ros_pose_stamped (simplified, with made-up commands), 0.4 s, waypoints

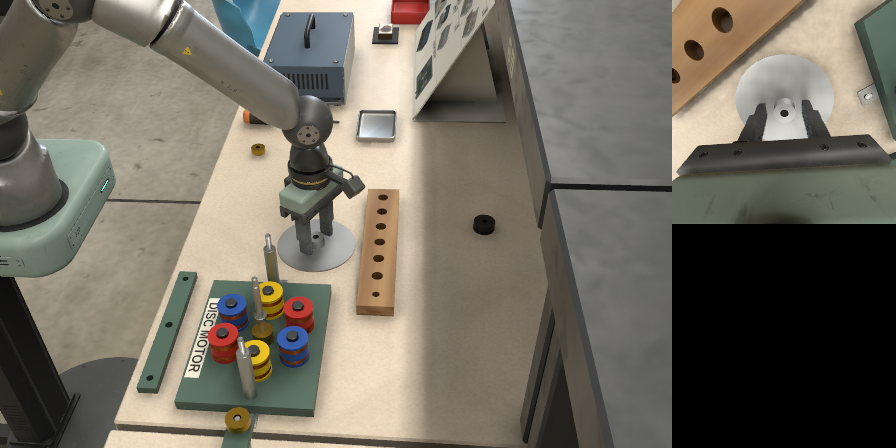R 575 -49 18, 0 0 -100, -50 -87 0, 46. Camera 726 -932 782, -10 76 -64, 99 10 -4
pose: {position: {x: 0.5752, y: -0.0493, z: 0.0176}, orientation: {x: -0.966, y: 0.259, z: -0.001, w: 0.002}}
gripper: {position: 0.0461}

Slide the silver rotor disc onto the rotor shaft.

gripper: {position: 0.0005}
